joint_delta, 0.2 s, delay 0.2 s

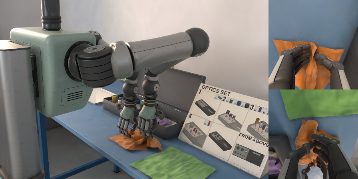R joints 103 24 -124 113 -59 1 -1, 448 -112 66, 0 0 -100, -100 5 0, 0, tips 0 -6 143, 23 4 144, 0 11 147, -23 4 144. L joints 91 12 -117 99 -64 -2 -7, 458 31 16, -1 0 -100, 100 -6 -1, 9, tips 0 10 141, 23 -16 145, 0 -16 145, -23 -16 145. Torso joints 795. Base. Camera -415 -899 647, 66 69 -30, 72 -69 2

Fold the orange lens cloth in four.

R498498500492501502495501t500506498i500501500m500493497r500500500 L500500499493501500495493t500495499i500505500m500503500r500504500 B500500500
